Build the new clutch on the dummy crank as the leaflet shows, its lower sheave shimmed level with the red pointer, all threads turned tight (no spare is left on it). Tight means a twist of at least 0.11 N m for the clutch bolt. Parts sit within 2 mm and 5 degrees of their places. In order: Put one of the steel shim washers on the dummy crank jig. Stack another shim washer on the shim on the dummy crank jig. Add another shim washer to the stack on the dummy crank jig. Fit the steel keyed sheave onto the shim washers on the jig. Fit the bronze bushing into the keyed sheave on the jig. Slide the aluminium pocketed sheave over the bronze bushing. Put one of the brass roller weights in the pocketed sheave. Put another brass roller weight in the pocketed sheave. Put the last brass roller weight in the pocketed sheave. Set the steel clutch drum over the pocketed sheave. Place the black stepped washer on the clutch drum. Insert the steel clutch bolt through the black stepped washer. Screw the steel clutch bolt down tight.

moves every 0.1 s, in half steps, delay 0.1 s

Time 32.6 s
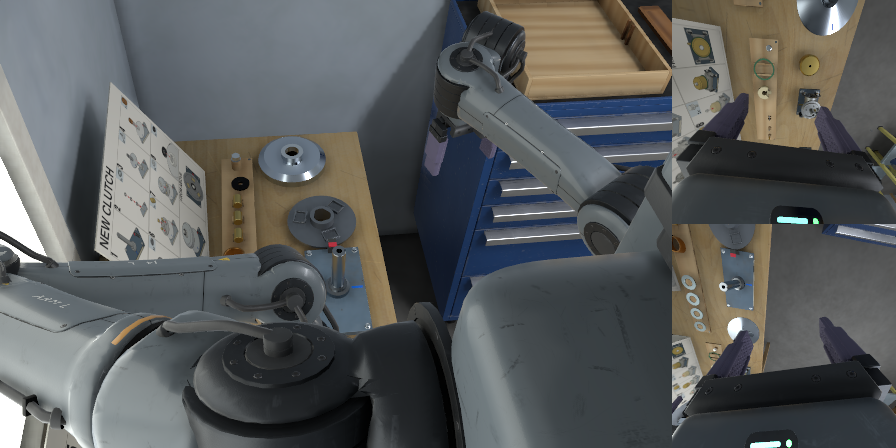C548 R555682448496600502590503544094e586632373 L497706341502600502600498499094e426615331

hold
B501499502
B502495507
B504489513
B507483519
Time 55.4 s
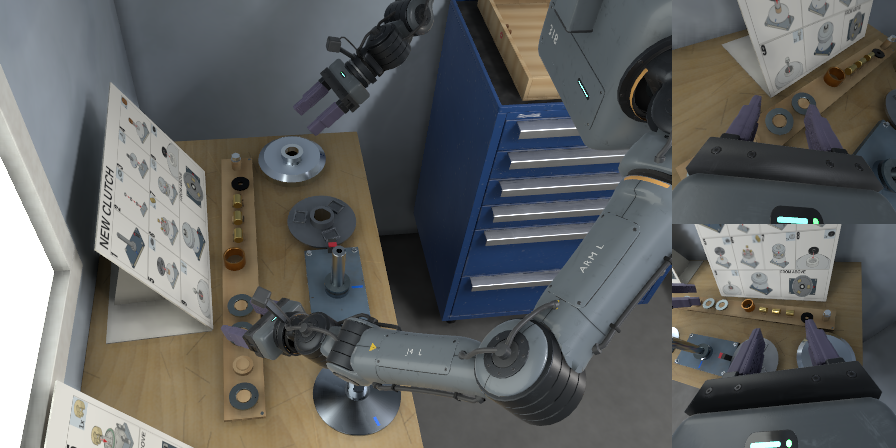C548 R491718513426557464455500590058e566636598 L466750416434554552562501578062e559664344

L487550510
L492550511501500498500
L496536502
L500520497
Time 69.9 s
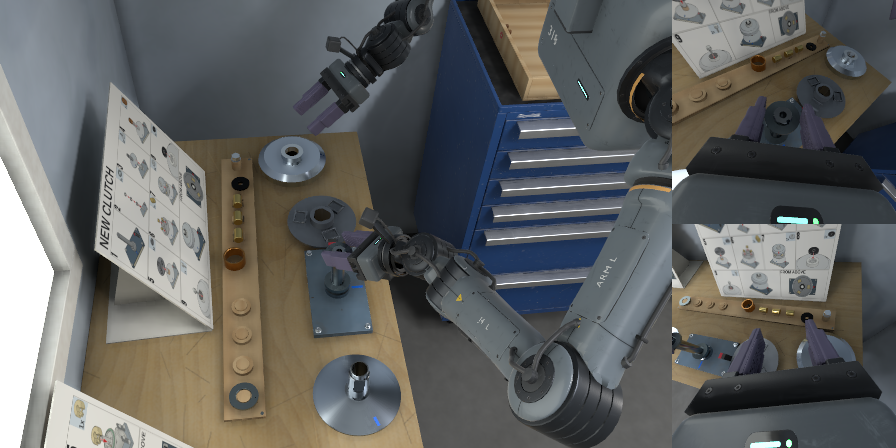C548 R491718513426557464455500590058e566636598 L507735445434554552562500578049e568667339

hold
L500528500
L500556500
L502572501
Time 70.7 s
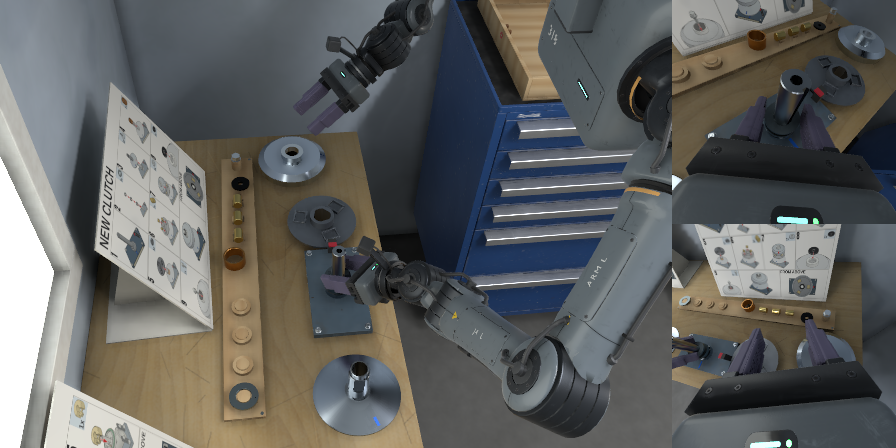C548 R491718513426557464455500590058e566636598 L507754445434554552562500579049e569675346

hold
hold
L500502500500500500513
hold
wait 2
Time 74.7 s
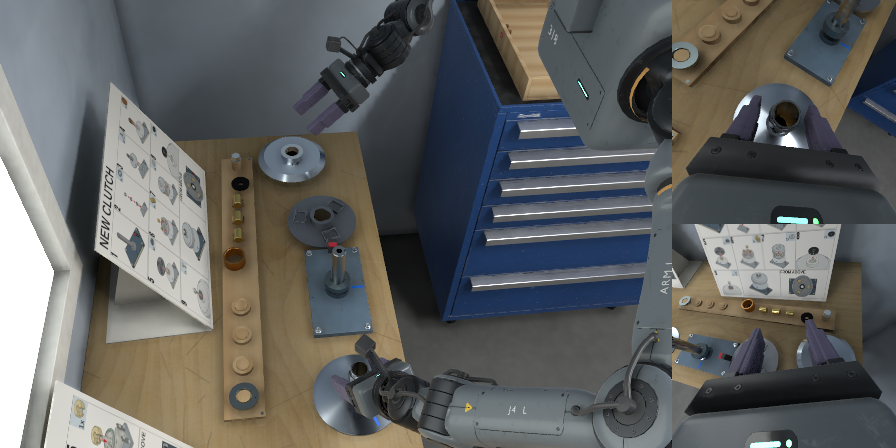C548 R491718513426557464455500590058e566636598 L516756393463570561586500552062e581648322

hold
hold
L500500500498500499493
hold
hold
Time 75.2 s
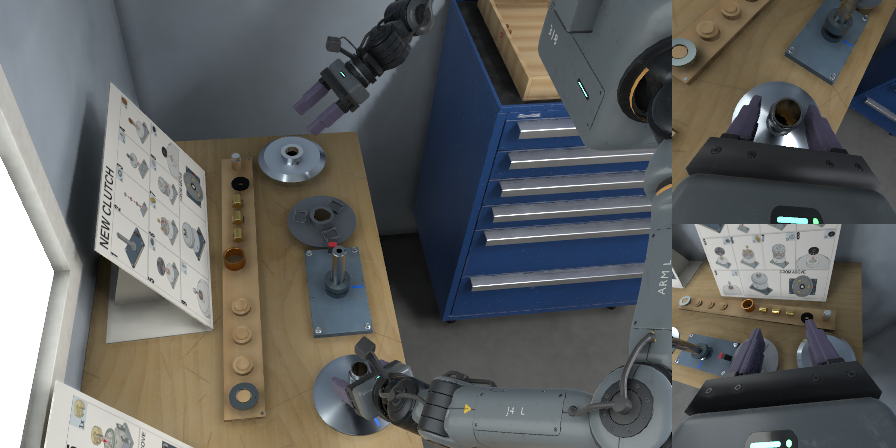C548 R491718513426557464455500590058e566636598 L516756393464571560586500552062e581648322

hold
hold
L500500500500500500493
hold
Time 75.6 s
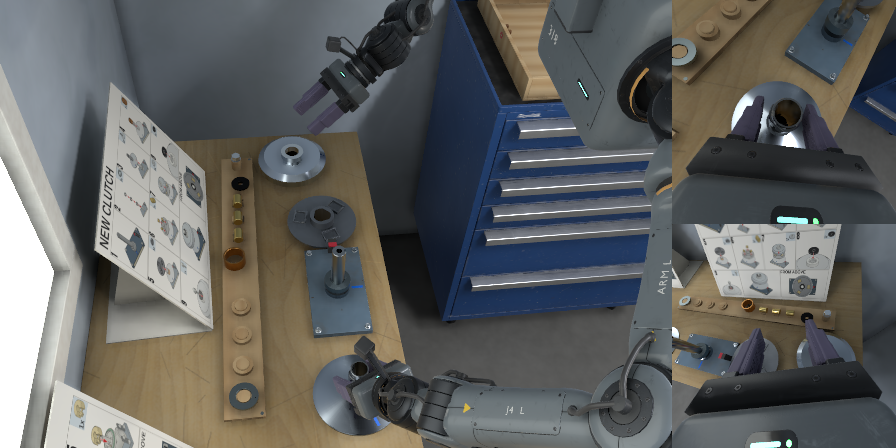C548 R491718513426557464455500590058e566636598 L516756393464571560586500552048e581648322

L500500500500500500493
hold
L500500500500500500493
hold
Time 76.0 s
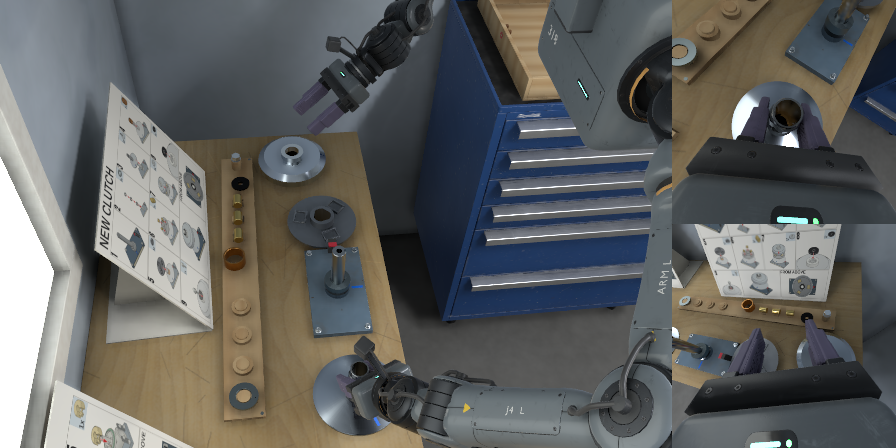C548 R491718513426557464455500590058e566636598 L516756393464571560586500552038e581648322

hold
hold
L502500501499500502493
L502500501499500502504
hold
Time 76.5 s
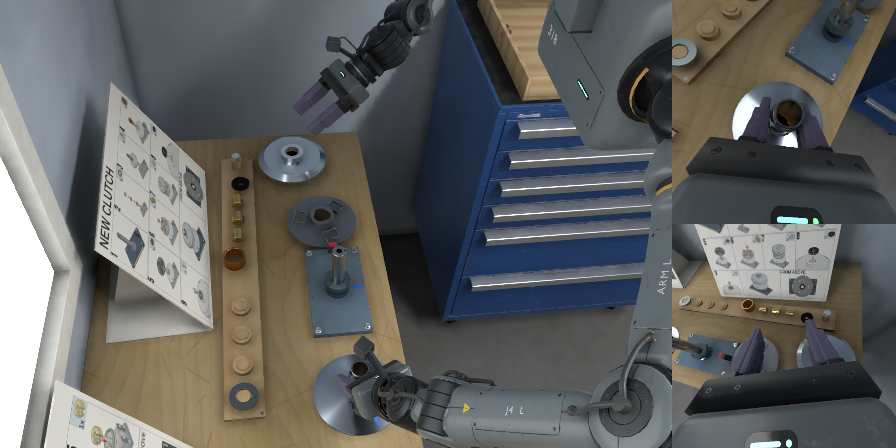C548 R491718513426557464455500590058e566636598 L516756393464571560585500552038e581648322

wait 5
L500468503
L499436504500498503500
L489404514502490501500
L486390525502482501500
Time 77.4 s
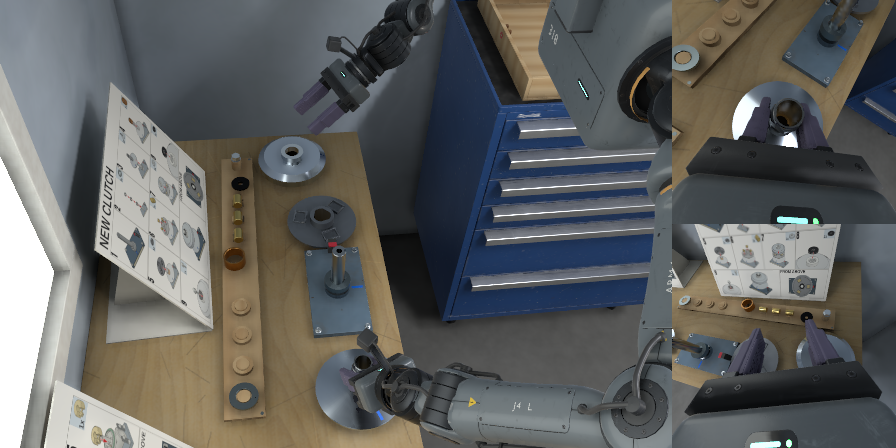C548 R491718513427557464455500590058e566636598 L516748393462571559584500553038e585642319

L487396543502474501500e518464486
L487412553502466501500
L484432561502464501500
L485448559501464498500
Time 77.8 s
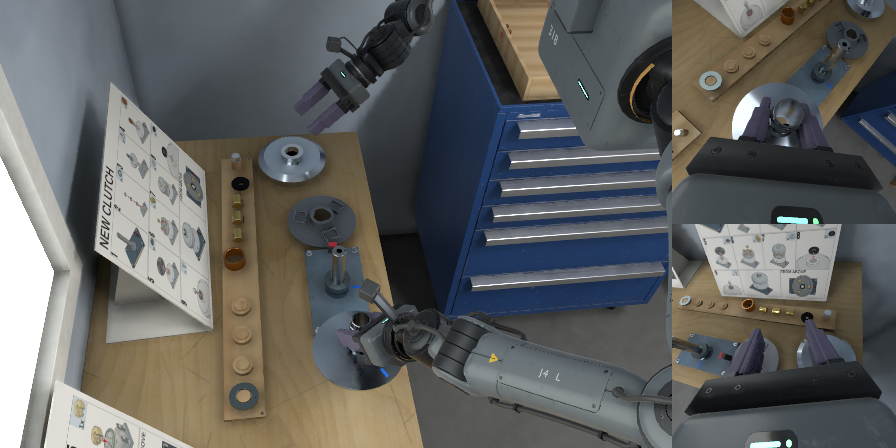C548 R491718513426557464455500590058e566636598 L513726405448571548568501573038e586638317

L485460559501462498500
L485468559502462501500
L487476560502462501500
L488480559500462500500
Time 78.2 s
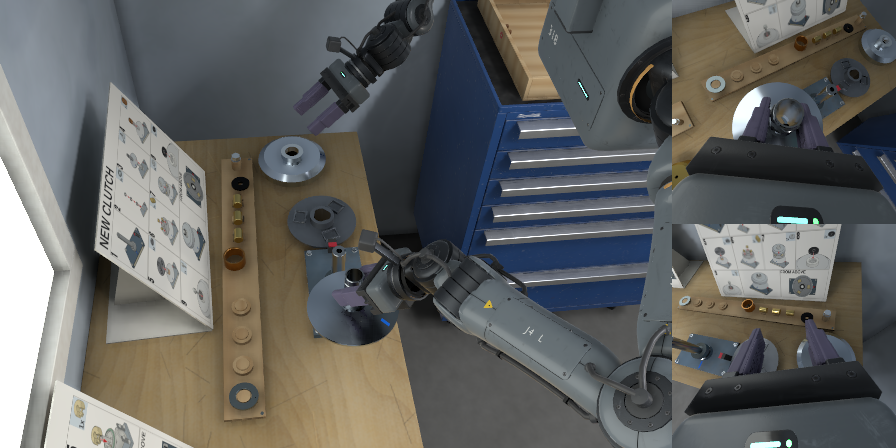C548 R491718513426557464455500590058e566636598 L510720416438571533547500588038e575646323

L488482559500462500500
L489484560500462500500
L489488560500462500500
L488492559502464501500
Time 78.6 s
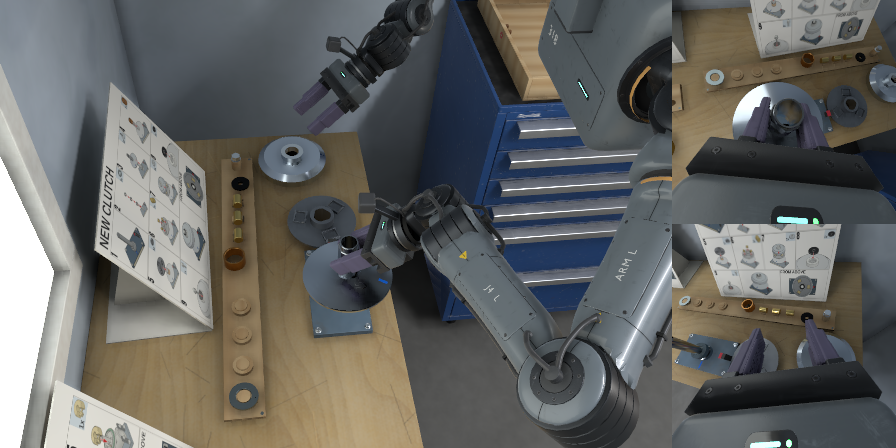C548 R491718513426557464456500590058e566636598 L508717429431571514519500598038e563661339

L490502556500462500500
L491512551500464500500
L495524539500476500500
L494528521499486502500
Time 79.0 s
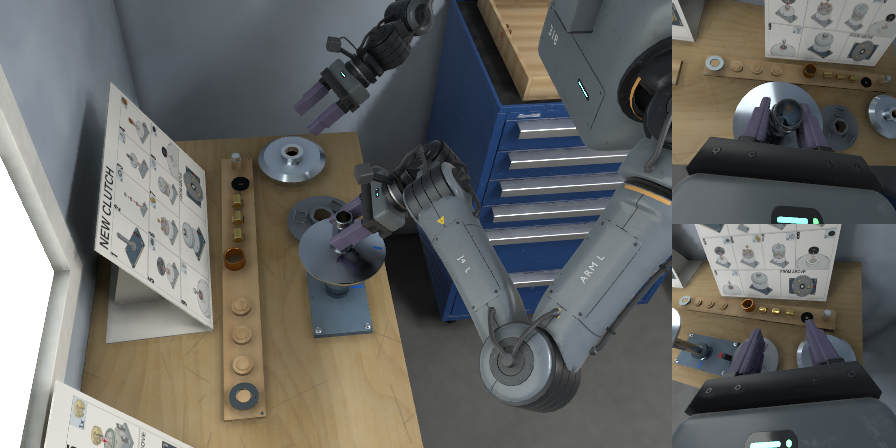C548 R491718513427557464456500590058e566636598 L506719441430571495492499600038e560677358

L498520506
hold
hold
hold
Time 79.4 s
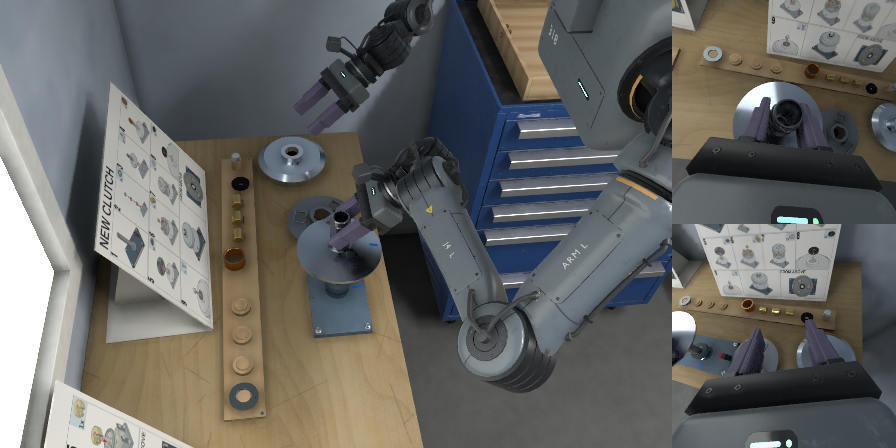C548 R491718513426557464455500590058e566636598 L505723443430571492488500599038e558677360

L500498500
L500500500
L500502500
L500504500
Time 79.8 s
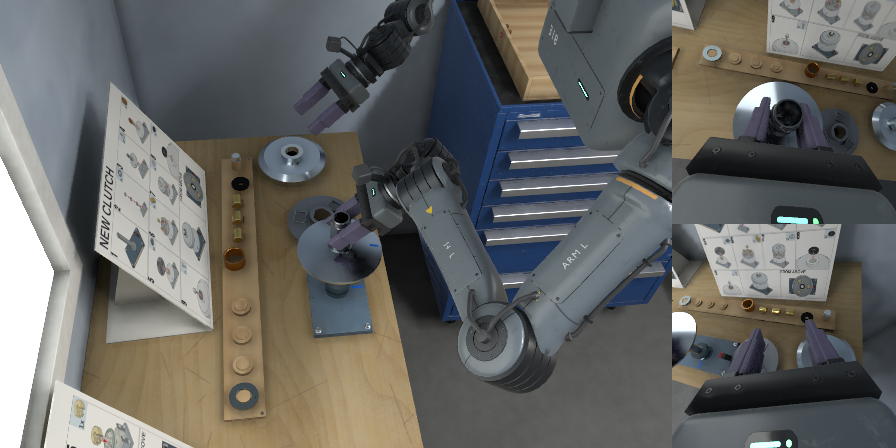C548 R491718513426557464455500590058e566636598 L506724443430571492488500599038e558677360

L500508500
L500510500
L500512500
L500510500
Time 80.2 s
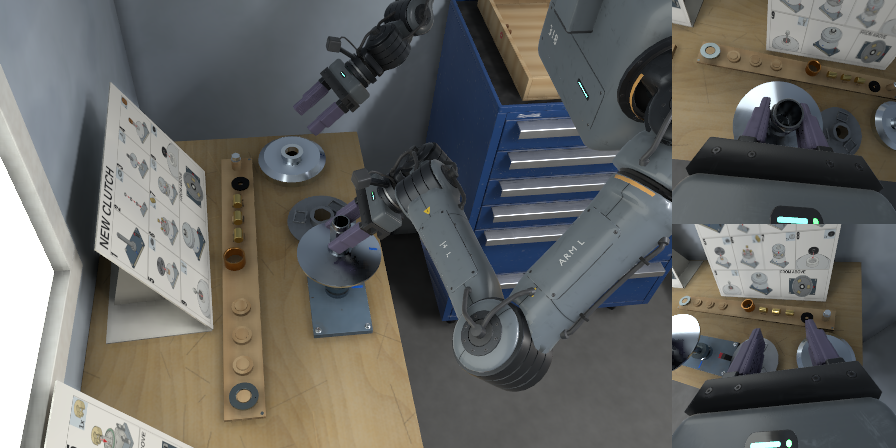C548 R491718513426557464455500590058e566636598 L505727443430571492488500599038e556675360

hold
hold
hold
L502522501
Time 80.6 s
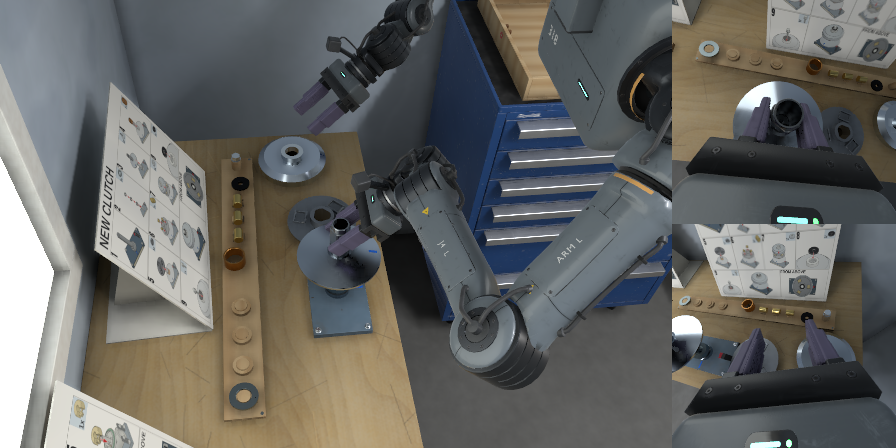C548 R491718513426557464455500590058e566636598 L505727443430571492488500599038e555674360

L502550501
L500564500
L500566500
L500550500
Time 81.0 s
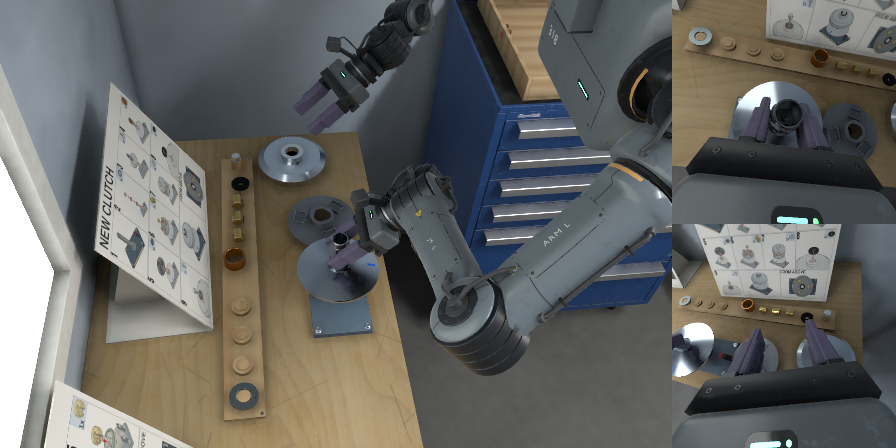C548 R491718513426557464455500590058e566636598 L505743443430571492488500599038e547668365

L500530500
L500512500
hold
hold
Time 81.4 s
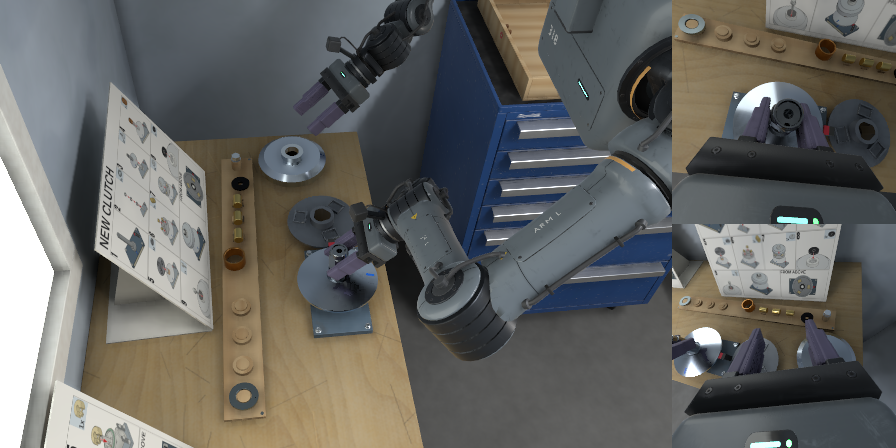C548 R491718513426557464455500590058e566636598 L505745443430571492488500599038e545667366

L500506500500500500522
hold
hold
hold
hold
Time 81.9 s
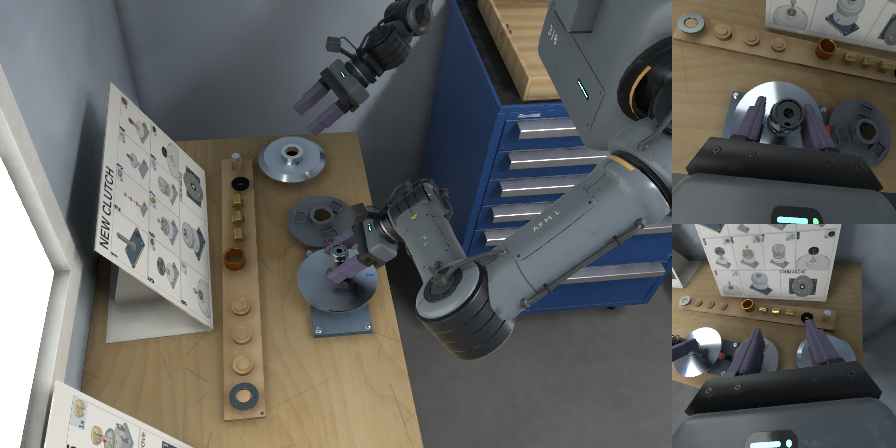C548 R491718513426557464455500590058e566636598 L505746443430571492488500599060e545667367

hold
hold
hold
R487512477 L501472498
R472526454500498500500 L501442498
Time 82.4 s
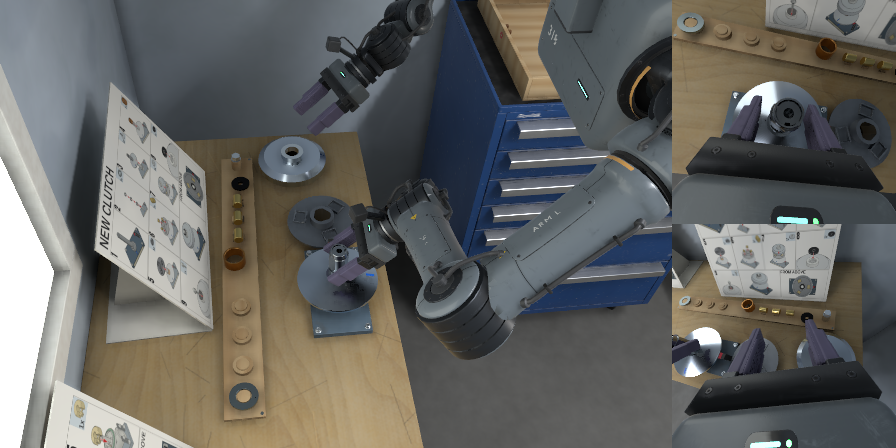C548 R489720510427557463455500589058e564637597 L506742443430571492488500599060e546667366

R459536431498496499500 L499422494
R453544424500496500500 L500410493500502500500
R452546418499496502500 L503402487500504500500e562536462
R453546416499496502500 L501402476499504502500
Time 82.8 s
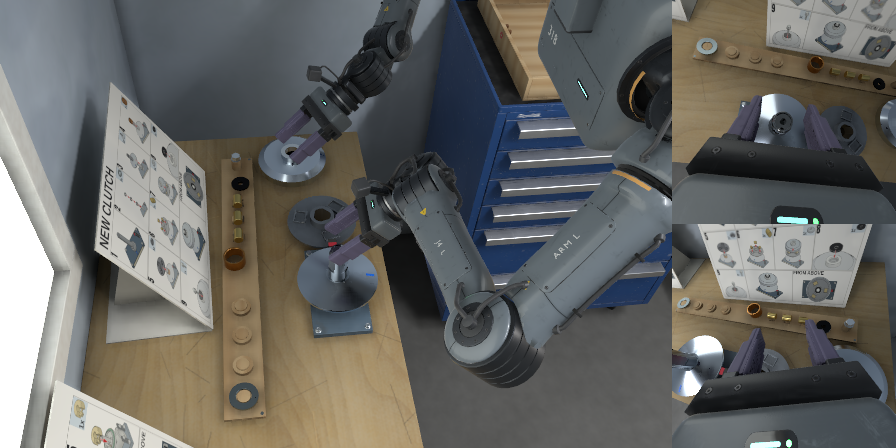C548 R479730493428557460452500588058e550648586 L506722440430571493490500600060e557675358

R452546418500496500500 L502408461499506504500
R451546420500496500500e444540425 L503416450501510506500
R452546418500496500500 L505434431501514506500
R455542423 L507454422500516507500
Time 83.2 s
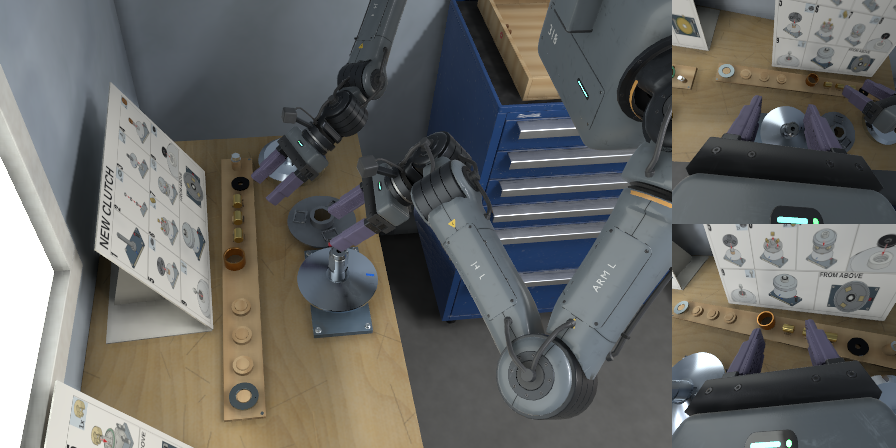C548 R469739477429556458450500587058e538658569 L506707430428569498497499600060e574678347

R466532442500498500500 L505476434500514507500
R475520461 L502492454501510506500
R481518473500498500500 L501500468502508504500
R483518472 L502504464500506503500
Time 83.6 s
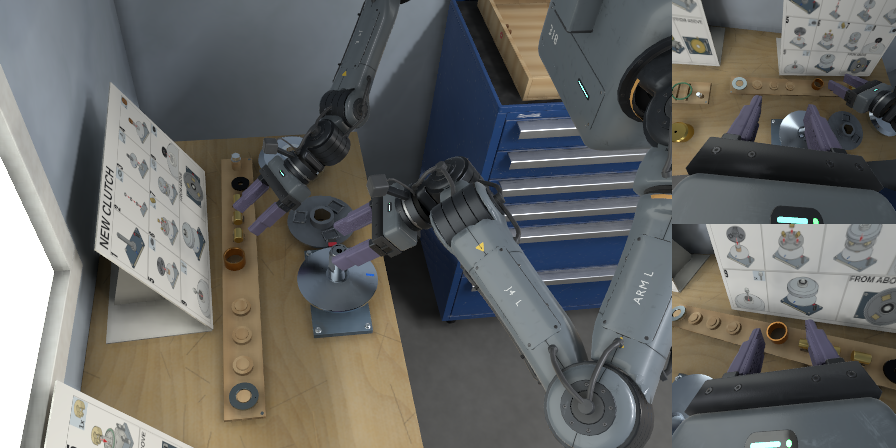C548 R462745467429556457449500586058e533663558 L507704419425566505506499600060e575660331

R485518471500498500500 L506508459500506503500e491398453
R485516473 L506512452500510503500e518416456
R485512476 L505516441500510503500e546442460
R488512476500498500500 L506518436501512506500e562462465
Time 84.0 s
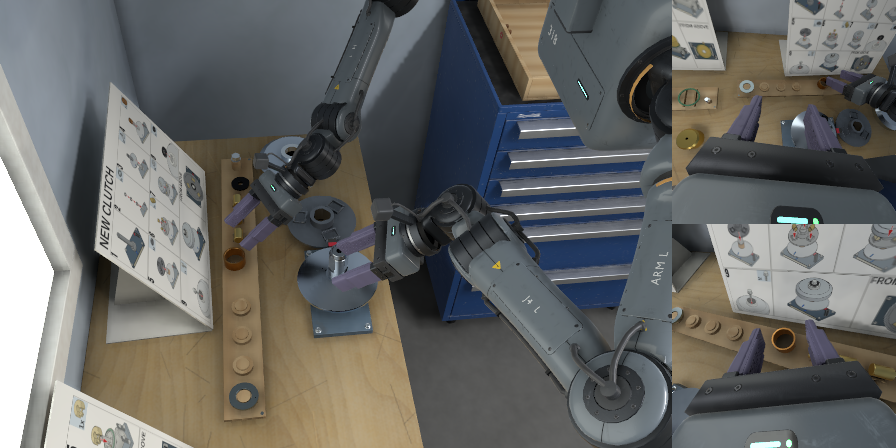C548 R459748461429556457448500585058e532666551 L508706408424565510512499599060e578642321

R491508486 L507522428501514508500
R496502495 L509526416501516508500
L508528410500518507500
L510528412501518506500
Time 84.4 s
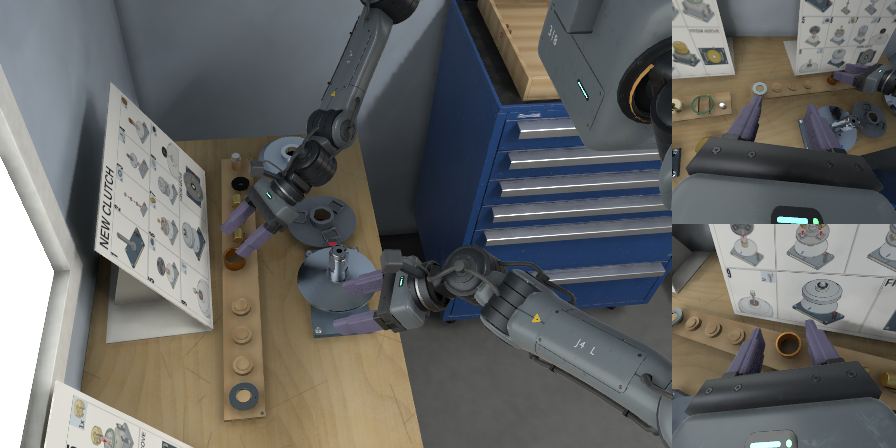C548 R458749459430556456447500585058e531667548 L510712388422560520525500597060e596634315

L509522429501514506500
L506514449501510506500
L502508474500506503500
hold
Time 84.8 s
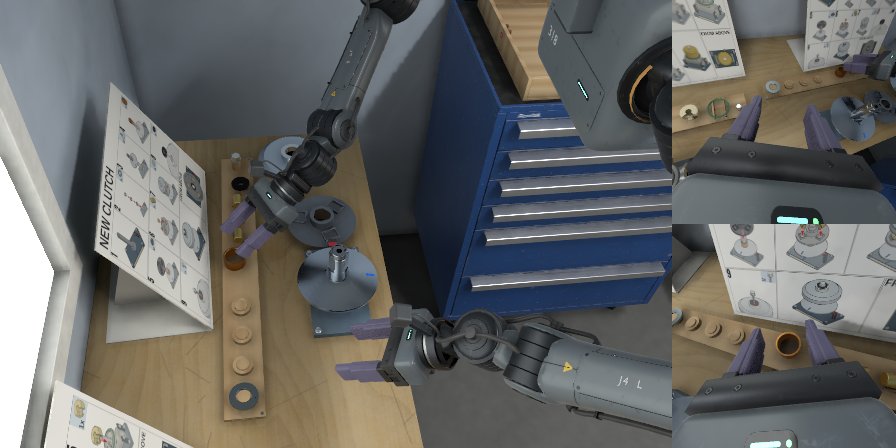C548 R458749459430556456447500585058e531667549 L511715378422557525531501595060e605630313

hold
L499500502
hold
R497510498
R490534493 L500500500
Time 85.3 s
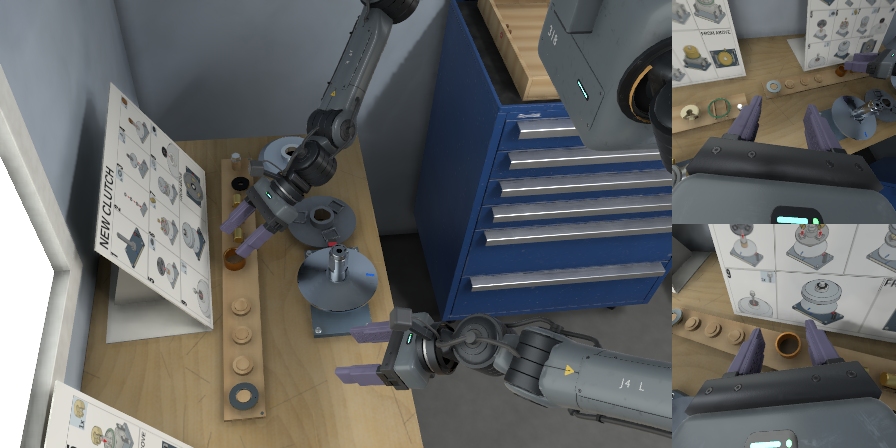C548 R458749459430556456447500585058e531667548 L511715378422557525531501595060e605630313

R487548490
R493546492
R498532499
R502516501
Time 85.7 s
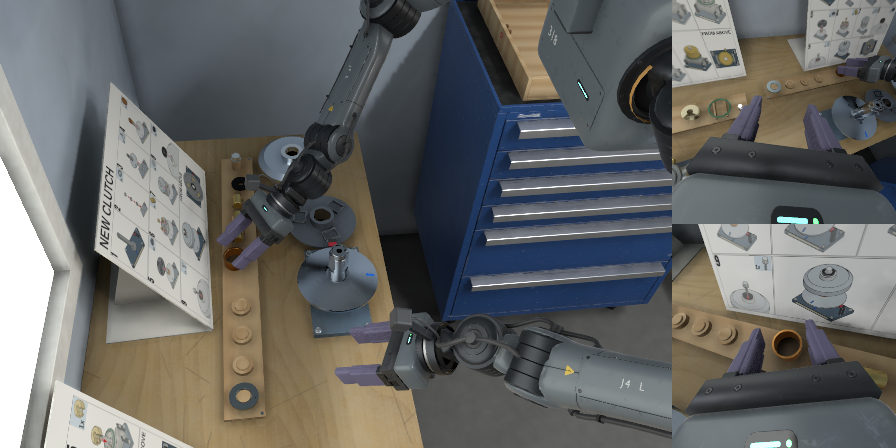C548 R456759457430556456447500585058e532672541 L511715378422557525531501595060e605630313

hold
hold
R500500500500500500493
hold
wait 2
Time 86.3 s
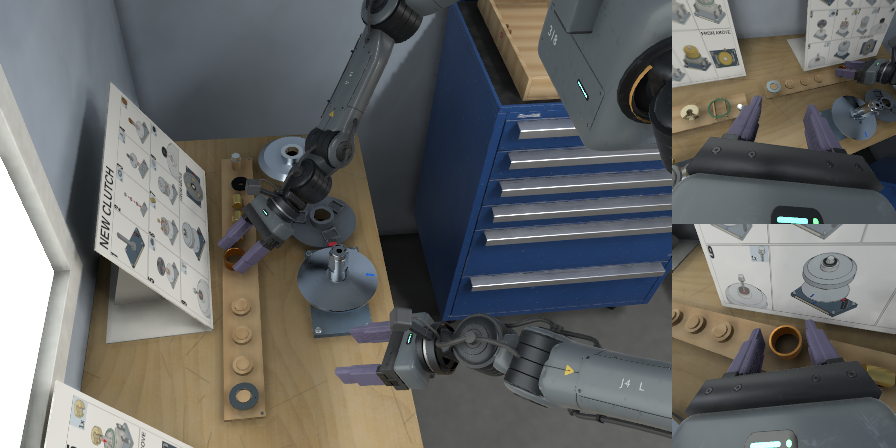C548 R456760457430556456447500585058e532672541 L511715378422557525531501595060e605630313

hold
R500500500500500500493
hold
R500500500500500500493
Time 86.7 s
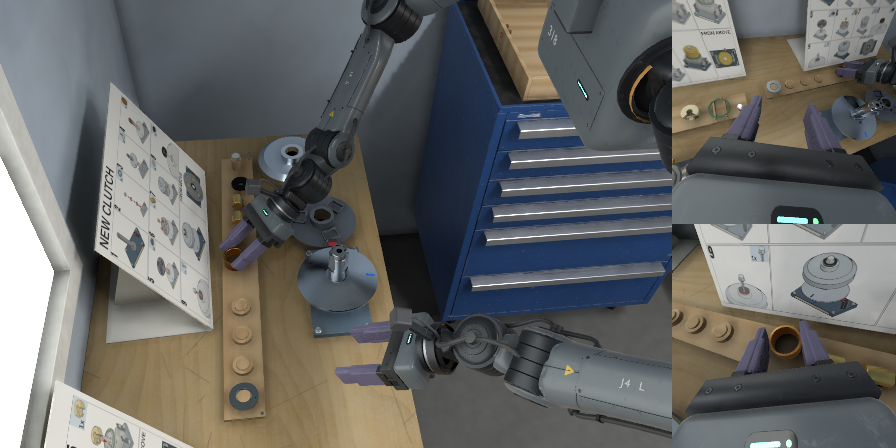C548 R456760457430556456447500585042e532672541 L511715378422557525531501595060e605630313

hold
hold
hold
R500500500500500500493
R500500500500500500504
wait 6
R506472499
R516444495
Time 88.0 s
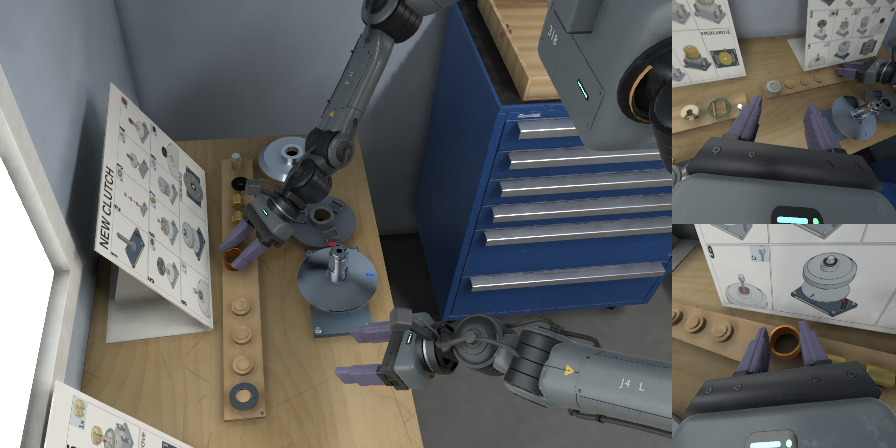C548 R457758457430556456447500585042e532671542 L511715378422557525531501595060e605630313

R536430490500496500500
R560428481500494500500e493466545
R577434475500492500500
R583440473500492500500
